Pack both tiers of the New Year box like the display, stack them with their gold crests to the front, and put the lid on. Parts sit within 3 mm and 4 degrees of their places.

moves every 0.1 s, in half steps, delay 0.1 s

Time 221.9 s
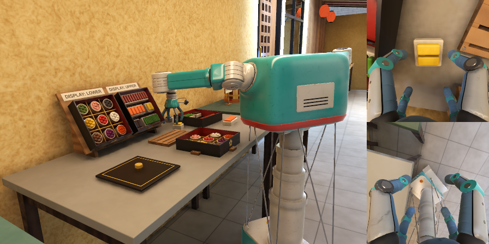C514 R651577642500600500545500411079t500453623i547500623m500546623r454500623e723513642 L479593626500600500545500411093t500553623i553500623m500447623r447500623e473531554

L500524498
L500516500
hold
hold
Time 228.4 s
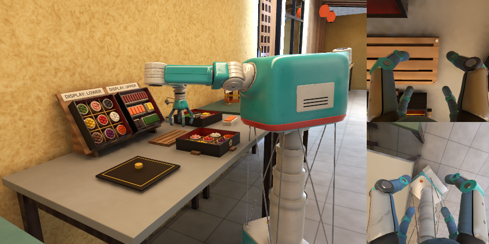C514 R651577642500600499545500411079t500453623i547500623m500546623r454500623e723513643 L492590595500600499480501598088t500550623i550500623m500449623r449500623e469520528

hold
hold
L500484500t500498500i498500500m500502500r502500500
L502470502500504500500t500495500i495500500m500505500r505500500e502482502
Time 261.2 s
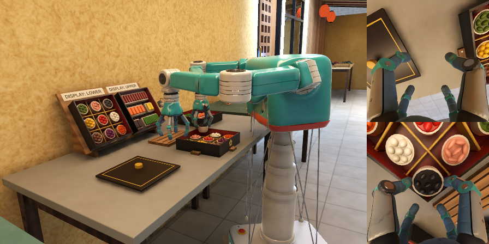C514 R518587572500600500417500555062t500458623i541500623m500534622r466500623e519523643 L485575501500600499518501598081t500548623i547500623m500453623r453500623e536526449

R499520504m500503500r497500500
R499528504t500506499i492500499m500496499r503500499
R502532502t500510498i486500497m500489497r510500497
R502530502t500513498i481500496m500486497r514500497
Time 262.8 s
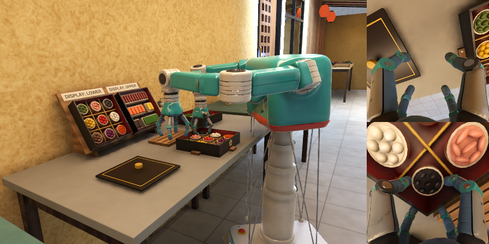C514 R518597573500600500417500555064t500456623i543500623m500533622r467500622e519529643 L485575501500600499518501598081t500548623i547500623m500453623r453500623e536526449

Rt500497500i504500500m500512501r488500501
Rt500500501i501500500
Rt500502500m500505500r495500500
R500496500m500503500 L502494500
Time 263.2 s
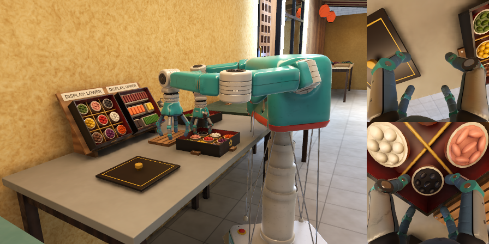C514 R518597573500600500417500555079t500452623i547500623m500544623r455500623e519529643 L485575501500600499518501598081t500548623i547500623m500453623r453500623e536526449

R502486500 L502486500
R502472500 L502478500
R502454500e500472500 L502476498
R502442500e500462500 L502476498
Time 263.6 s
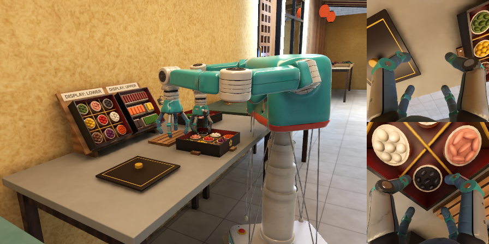C514 R518593573500600500417500555079t500454623i547500623m500546623r454500623e519527644 L485573501500600499518501598081t500548623i547500623m500453623r453500623e536525450

R502448500 L502484500
R502466500
R502482498
hold
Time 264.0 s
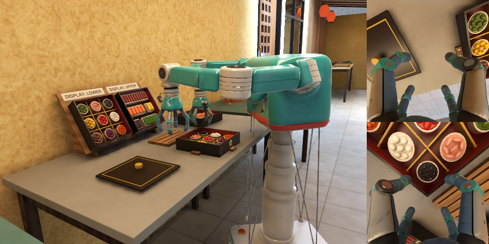C514 R517584573500600500417500555079t500454623i547500623m500546623r454500623e519521644 L485570501500600499518501598081t500548623i547500623m500453623r453500623e536523450

R502496500
hold
hold
B499500494
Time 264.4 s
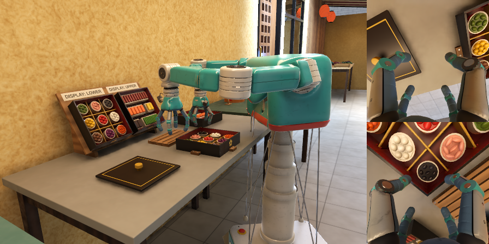C514 R518583573500600500417500555079t500454623i547500623m500546623r454500623e519520644 L485570501500600499518501598081t500548623i547500623m500453623r453500623e536523450

B499500485
B498500472
L502496502 B497499460
B496498451
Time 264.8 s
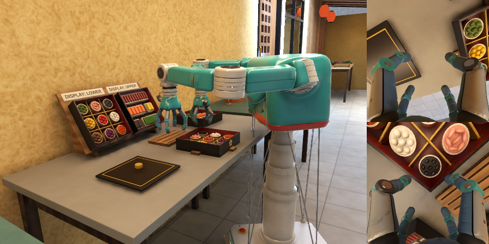C514 R519583577500600500420500560079t500454623i547500623m500546623r454500623e523520647 L483570507500600499524501597081t500548623i547500623m500453623r453500623e533523452

R502498502 L500498502 B495496444
B495494437
B494492430
L500498502 B494490424
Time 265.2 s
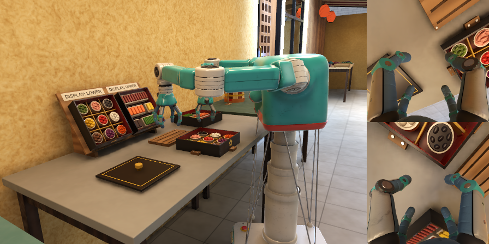C514 R526583591500600500431500572079t500454623i547500623m500546623r454500623e540520658 L478570528500600500539501592081t500548623i547500623m500453623r453500623e518523464

R500498500 B493488419
B492485419
B491482420
R502496500 L502496500 B491479421
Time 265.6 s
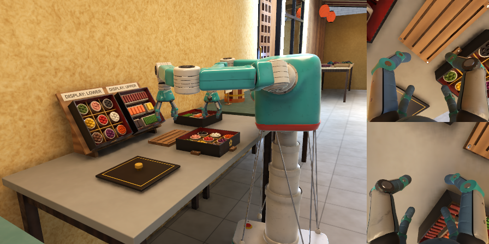C514 R536583607500600500449500586079t500454623i547500623m500546623r454500623e565521670 L476570557500600500559501581081t500548623i547500623m500453623r453500623e501523485

B491476425
B492473430
B492471438
B492468448
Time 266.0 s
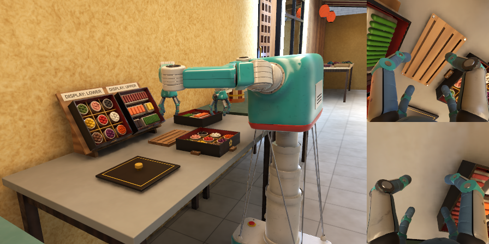C514 R549583620500600500468500595079t500454623i547500623m500546623r454500623e591520675 L479570583499600500575501567081t500548623i547500623m500453623r453500623e488523509

L501498496 B493466453
B495464458
B497462469
B499461481
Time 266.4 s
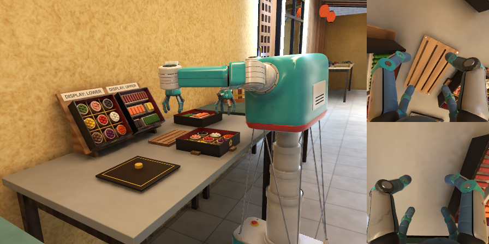C514 R556583625500600500477500597079t500454623i547500623m500546623r454500623e605520675 L483570595499600500581501559081t500548623i547500623m500453623r453500623e485523521

R501498496 L501496496
hold
L500496498
hold
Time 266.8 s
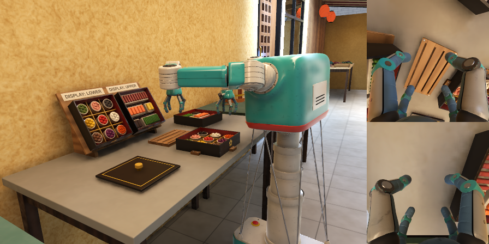C514 R558583624500600500479500598079t500454623i547500623m500546623r454500623e608520674 L484570595499600500582501558081t500548623i547500623m500453623r453500623e484523523

L500498498
hold
R500496498
hold
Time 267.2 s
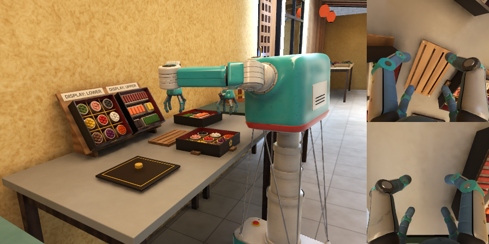C514 R558583625500600500480500598079t500454623i547500623m500546623r454500623e610520674 L485570597499600500582501557081t500548623i547500623m500453623r453500623e484523524

hold
R500486502500498500500t500503500i497500500m500497500r503500500 L504486503500498500500t500497500i497500500m500503500r503500500 B500500500
R497474505500494500500t500512500i488500500m500488500r512500500 L505478507500494500500t500489500i488500500m500512500r512500500
R498472518500486500500t500512500r512500500 L519476518500486500500t500488500m500512500
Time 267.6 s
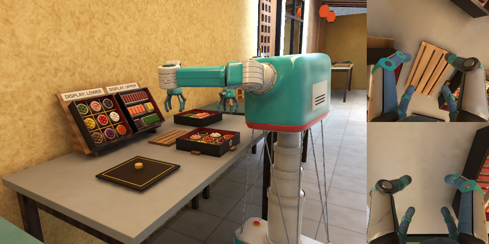C514 R560582626500600500481500598077t500455623i546500623m500545623r455500623e612520673 L487569600500600500583500556079t500546624i546500623m500454623r454500623e484522525

R481482525500472500500t500512500i488500500m500488500r512500500 L507488518500474500500t500488500i488500500m500512500r512500500
R473492531500466500500t500512500i488500500m500488500r512500500 L510498529500464498500t500487500i488500500m500512500r512500500
R482494537500462500500t500512500i488500500m500487500r512500500 L525492548500456500500t500487500i488500500m500512500r512500500
R482496558500452500500t500511500i487500500m500487500r512500500 L535494568500448500500t500487500i487500500m500512500r512500500
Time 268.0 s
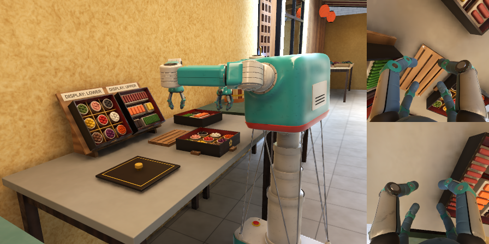C514 R554579631500600500459500591046t500471623i531500623m500531624r469500623e611518674 L488567603500600500567500575048t500530624i531500623m500468623r468500623e486521529

R473498572500442500500t500506500i494500500m500494500r505500500 L535500579500442500500t500494500i494500500m500507500r506500500
R468498575500436500500t500504500i494500500m500494500r505500500 L532500574500442500500t500496500i494500500m500505500r506500500
R469498573500434500500t500504498i495500498m500494498r505500498 L530496563500446500500t500497499i496500499m500504499r504500499
R469496573500434500500t500508496i488500495m500488495r512500495 L525496548502458502500t500491497i489500496m500510496r511500496
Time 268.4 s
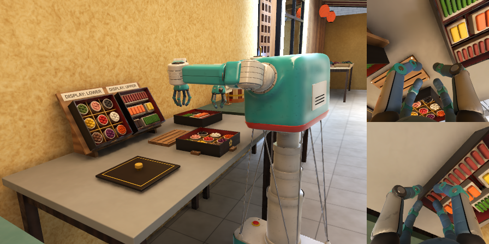C514 R547579647499600500423500564028t500480623i522500624m500521624r478500623e613519676 L495567619501600499530501596030t500521624i522500624m500477623r477500623e493521545

R467498573500434500500t500501500i499500500m500499500r502500500 L519500537502468502500t500499500i498500500m500502500r502500500
R465498570500434500500t500498501e484496490 L517518538500468500500
R467498569502436500500t500496502e482496488 L518536542500464500500t500504501
R471506563502442500500i502500501 L517556534500472500500
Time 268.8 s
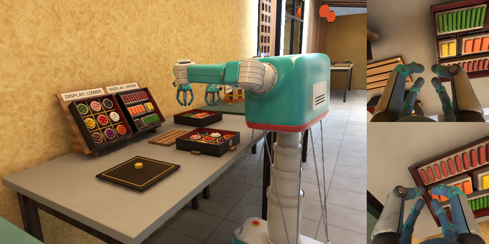C514 R540579664500600499402500520023t500482622i519500623m500518623r482500622e612520675 L499570629500600499502501600024t500518623i518500623m500481623r481500623e500521555

R477518552500450500500 L512568521500482500500i501500500
R485524532500470500500m500501500 L505556507
R494522511502488500500 L502532502502498500500
R500512500502496500500 L502512498
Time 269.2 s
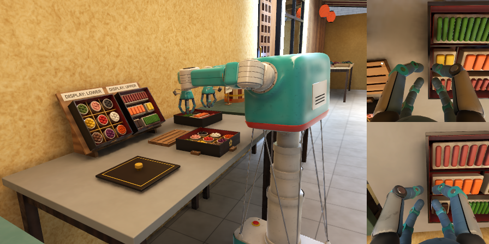C514 R535584674500600499400500491025t500481623i520500623m500519623r481500623e607523672 L501583633501600499490501599026t500520623i519500623m500480623r480500623e506528561

hold
hold
hold
R500504500 L502504500500500502500
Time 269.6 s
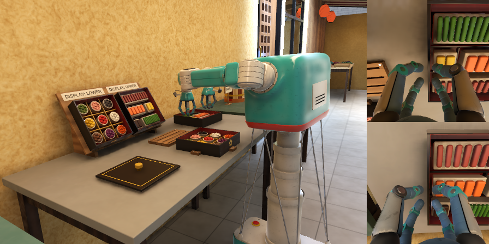C514 R535585674500600500401500490026t500480623i520500623m500520623r481500623e607524672 L501584633501600500490500599026t500520623i520500623m500480623r480500623e505529561

R498510502 L504510503
R498516502 L504516503
R498518500 L502516500500498500500
R498516498 L500514498
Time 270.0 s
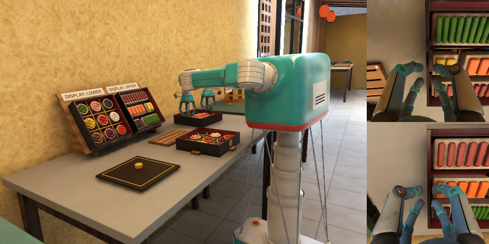C514 R535588674500600500401500490026t500480623i520500623m500520623r481500623e606525672 L501587634500600500490500599026t500520623i520500623m500480623r480500623e506530561

R500510498 L500510498
L502506498
R500500498 L500500498
hold
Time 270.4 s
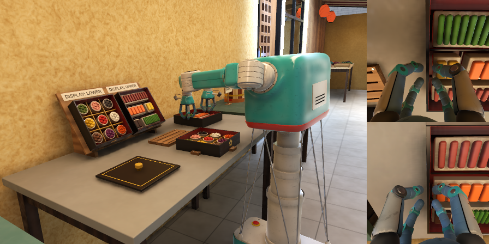C514 R535591674500600500401500490026t500480623i520500623m500520623r481500623e606527671 L501590634500600500489500599026t500520623i520500623m500480623r480500623e507531562

L500496498
Rt500504500i496500500m500496500r504500500 Lt500496500i496500500m500504500r504500500
Ri495500500m500495500 Lt500495500i495500500m500505500r505500500
Rt500505500i495500500m500495500r505500500 Lt500495500i495500500m500505500r505500500
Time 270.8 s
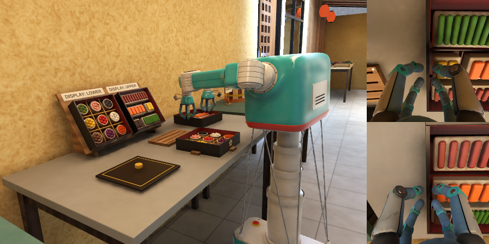C514 R534591674500600500401500490023t500482623i518500623m500518623r482500623e606527671 L501589634500600500489500599023t500518623i518500623m500482623r482500623e507531562

Rt500505500i495500500m500494500r505500500 Lt500495500i495500500m500505500r506500500
Rt500505500i495500500m500494500r505500500 Lt500495500i495500500m500505500r506500500
Rt500505500i495500500m500494500r505500500 Lt500495500i495500500m500505500r506500500
Rt500505500i494500500m500494500r505500500 Lt500495500i494500500m500506500r506500500
